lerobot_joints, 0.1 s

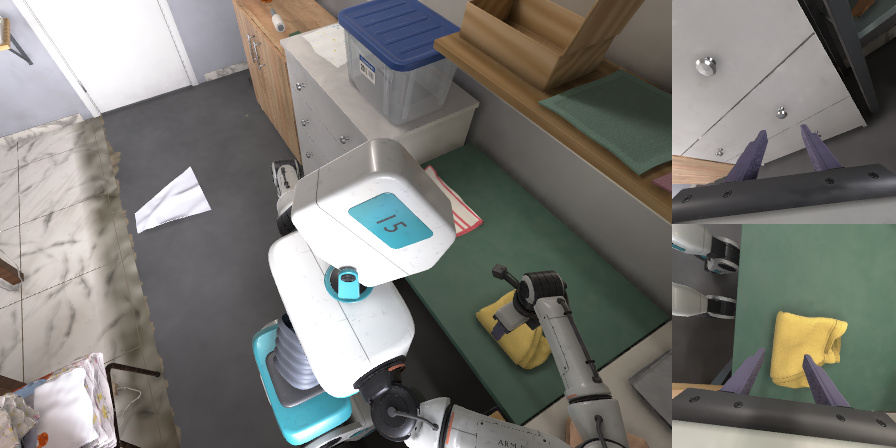R joints 113 47 -101 115 100 -86 -25, 429 -184 527, 13 1 -99, 99 4 13, 70. L joints 33 69 -130 80 -48 -68 135, 267 615 153, 75 40 -53, 3 -82 -57, 62. Torso joints 216. Base. Camera -81 -307 1452, 23 54 -81, 90 -44 -4
{"right_j1.pos": 113.1, "right_j2.pos": 46.8, "right_j3.pos": -101.1, "right_j4.pos": 115.2, "right_j5.pos": 100.2, "right_j6.pos": -85.5, "right_j7.pos": -25.3, "right_grip.pos": 55, "left_j1.pos": 32.8, "left_j2.pos": 69.4, "left_j3.pos": -130.3, "left_j4.pos": 80.5, "left_j5.pos": -48.1, "left_j6.pos": -67.6, "left_j7.pos": 135.3, "left_grip.pos": 48, "t1.pos": 215.5, "forward.pos": 0.0, "left.pos": 0.0, "turn_left.pos": 0.0}

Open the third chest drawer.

{"right_j1.pos": 115.4, "right_j2.pos": 46.4, "right_j3.pos": -99.9, "right_j4.pos": 113.9, "right_j5.pos": 102.9, "right_j6.pos": -87.8, "right_j7.pos": -26.2, "right_grip.pos": 55, "left_j1.pos": 33.8, "left_j2.pos": 70.7, "left_j3.pos": -130.7, "left_j4.pos": 82.2, "left_j5.pos": -48.5, "left_j6.pos": -67.5, "left_j7.pos": 134.5, "left_grip.pos": 48, "t1.pos": 192.9, "forward.pos": 0.1, "left.pos": 0.0, "turn_left.pos": 0.0}
